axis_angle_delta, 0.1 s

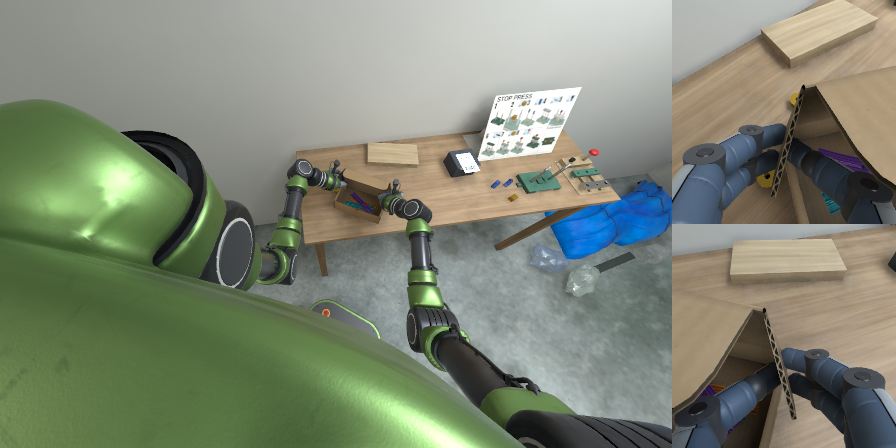R 653 81 133, 73 22 -65, 37 -92 11, 0, tips 0 -7 144, 12 5 145, -12 9 146. L 631 302 133, 76 -7 -65, -19 -98 -11, 0, tips 0 7 144, 12 -5 145, -12 -9 146. Base. Camera 88 31 919, 38 21 -90, 48 -88 0

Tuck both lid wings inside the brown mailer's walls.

right position: -0.3 0.6 0.0; rotation: 0.40 0.02 -0.91 5.4; thumb: 0.0 2.0 -1.2; index: 0.0 -1.4 -0.7; middle: 0.0 -1.8 -0.9
left position: -0.2 -0.6 0.0; rotation: -0.45 -0.02 0.89 5.6; gripper: 0.1; thumb: 0.0 -2.0 -1.1; index: 0.0 1.4 -0.7; middle: 0.0 1.7 -0.8
base: 0.0 0.0 0.0
